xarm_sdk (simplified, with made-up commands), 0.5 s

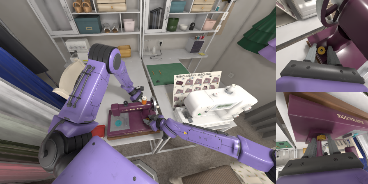R 402 137 124, 22 69 -69, -95 31 1, 38. L 491 214 124, 1 -71 -71, -100 -1 -1, 37. Base. Camera 117 42 718, 58 35 -74, 52 -85 0
right.set_servo_cartesian([401.7, 137.0, 123.8, 179.6, 46.6, -108.7])
right.set_gripper_position(339)
left.set_servo_cartesian([490.8, 213.6, 123.6, -179.4, -45.2, -90.1])
left.set_gripper_position(338)
base.move(0.0, 0.0, 0.0)

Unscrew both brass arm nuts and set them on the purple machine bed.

right.set_servo_cartesian([397.5, 138.5, 128.7, 179.9, 46.8, -168.1])
right.set_gripper_position(407)
left.set_servo_cartesian([491.4, 213.2, 126.2, -179.8, -45.0, -149.2])
left.set_gripper_position(410)
